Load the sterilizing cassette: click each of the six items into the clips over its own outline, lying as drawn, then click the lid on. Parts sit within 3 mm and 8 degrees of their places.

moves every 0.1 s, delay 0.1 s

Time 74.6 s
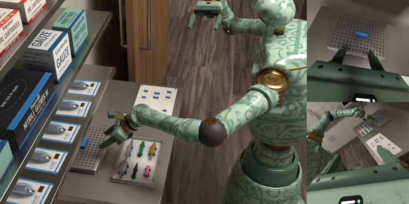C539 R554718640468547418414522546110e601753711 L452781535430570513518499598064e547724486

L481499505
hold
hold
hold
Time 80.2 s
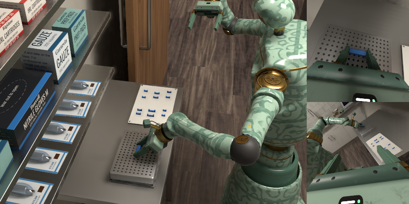C539 R554718640468547418414522546110e601754711 L487785525430571511518502598049e572726467

L502504499501501502500
hold
L501501499
hold
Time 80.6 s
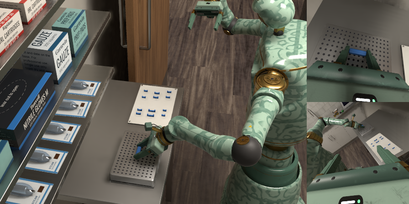C539 R553718640468547418414522546110e601754711 L487787525429569513518500598049e573726467

hold
L500503499499500500500
L499505500
L499508500
L498510500
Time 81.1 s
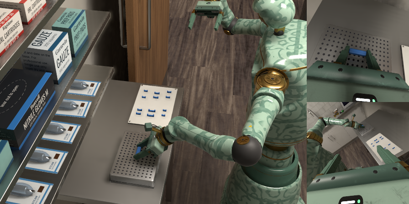C539 R554718640468547418414522546110e601754711 L487787525428569514518499598049e573726467

hold
L498509499499500499500
hold
hold
L500502499
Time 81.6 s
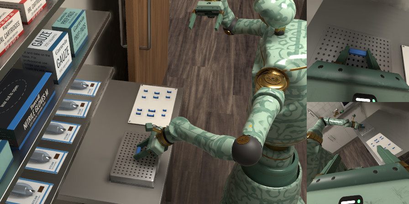C539 R554718641468547418414522546110e601754711 L487787525428568514518500598049e573726467

L501496499
L501495500
hold
hold
